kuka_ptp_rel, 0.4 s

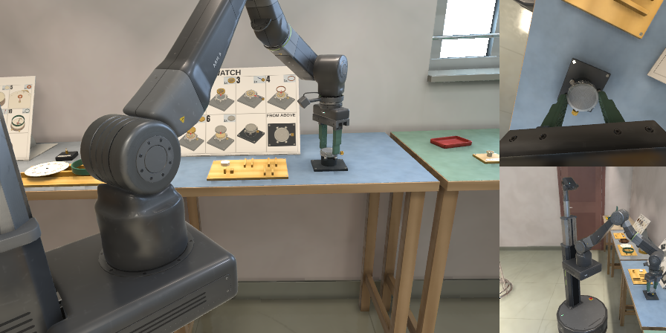R joints -15 56 63 0 61 29, 679 93 61, 1 0 -100, 24 97 0, 52. Torso joints 459. Base. Camera -140 -561 403, 58 73 -36, 77 -63 -4

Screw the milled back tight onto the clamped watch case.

PTP_REL {A1 0.03, A2 0.06, A3 -0.12, A4 0.17, A5 0.23, A6 46.34}
GRIP(49.4)
